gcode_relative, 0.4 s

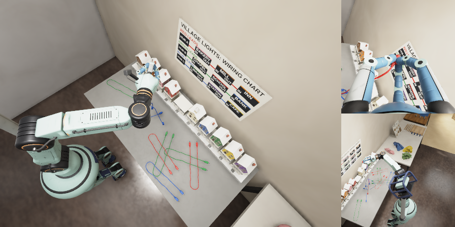R 582 -61 636, 73 66 -19, 68 -67 30, 3, tips 0 -13 145, 3 2 141, -10 7 145. Base. Camera 320 -430 1247, 27 23 -93, 74 -67 5

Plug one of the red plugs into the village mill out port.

G91 G1 X-6.5 Y-21.7 Z91.2 A0.5 B-5.1 C-4.8 S5.7
M100 (index) -0.2 1.0 0.8
M100 (middle) 0.1 -1.1 -0.2
